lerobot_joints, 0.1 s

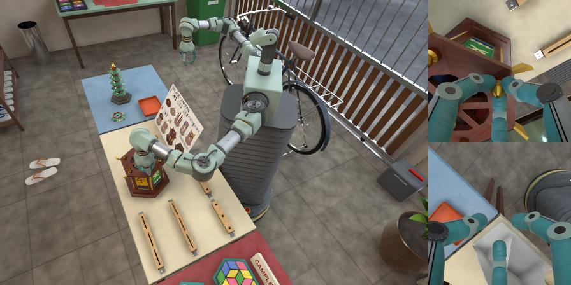R joints 101 58 -90 100 -125 121 37, 484 -349 305, 0 0 -100, -80 60 0, 34, tips 0 -25 146, 21 12 147, -22 12 146. L joints 77 65 -71 87 -136 120 103, 493 464 221, 0 0 -100, -54 84 0, 8, tips 0 10 145, 12 -7 146, -11 -6 146. Torso joints 393. Base. Camera 149 1103 1241, 5 -65 -76, -99 -15 7
{"right_j1.pos": 101.1, "right_j2.pos": 58.1, "right_j3.pos": -90.0, "right_j4.pos": 99.5, "right_j5.pos": -124.6, "right_j6.pos": 121.4, "right_j7.pos": 37.1, "right_grip.pos": 24, "right_thumb_x.pos": 0.0, "right_thumb_y.pos": -25.3, "right_thumb_z.pos": 146.3, "right_index_x.pos": 21.2, "right_index_y.pos": 12.5, "right_index_z.pos": 146.7, "right_middle_x.pos": -21.7, "right_middle_y.pos": 12.3, "right_middle_z.pos": 146.2, "left_j1.pos": 77.4, "left_j2.pos": 64.8, "left_j3.pos": -70.9, "left_j4.pos": 87.0, "left_j5.pos": -136.5, "left_j6.pos": 119.7, "left_j7.pos": 103.0, "left_grip.pos": 6, "left_thumb_x.pos": 0.0, "left_thumb_y.pos": 10.3, "left_thumb_z.pos": 145.5, "left_index_x.pos": 11.9, "left_index_y.pos": -6.9, "left_index_z.pos": 145.9, "left_middle_x.pos": -10.5, "left_middle_y.pos": -6.2, "left_middle_z.pos": 145.7, "t1.pos": 392.9, "forward.pos": 0.0, "left.pos": 0.0, "turn_left.pos": 0.0}

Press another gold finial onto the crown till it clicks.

{"right_j1.pos": 101.1, "right_j2.pos": 58.0, "right_j3.pos": -90.0, "right_j4.pos": 99.5, "right_j5.pos": -124.6, "right_j6.pos": 121.4, "right_j7.pos": 37.1, "right_grip.pos": 24, "right_thumb_x.pos": 0.0, "right_thumb_y.pos": -25.3, "right_thumb_z.pos": 146.3, "right_index_x.pos": 21.4, "right_index_y.pos": 12.7, "right_index_z.pos": 146.8, "right_middle_x.pos": -21.2, "right_middle_y.pos": 12.7, "right_middle_z.pos": 146.1, "left_j1.pos": 76.3, "left_j2.pos": 64.7, "left_j3.pos": -70.6, "left_j4.pos": 87.0, "left_j5.pos": -136.3, "left_j6.pos": 118.7, "left_j7.pos": 103.6, "left_grip.pos": 10, "left_thumb_x.pos": 0.0, "left_thumb_y.pos": -10.3, "left_thumb_z.pos": 132.7, "left_index_x.pos": -15.9, "left_index_y.pos": 8.1, "left_index_z.pos": 125.0, "left_middle_x.pos": 15.3, "left_middle_y.pos": 8.7, "left_middle_z.pos": 125.8, "t1.pos": 392.9, "forward.pos": 0.0, "left.pos": 0.0, "turn_left.pos": 0.0}
